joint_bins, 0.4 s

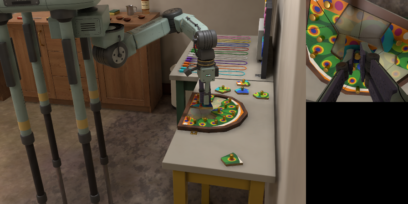R joints -46 99 83 124 -101 -90 -85, 603 -114 74, 1 0 -100, -11 99 0, 10. Torso joints 611. Base. Camera 447 -1404 707, -4 90 -44, 100 2 -5

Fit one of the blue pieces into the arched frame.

108 124 131 156 135 133 118 0 128 128 128 128
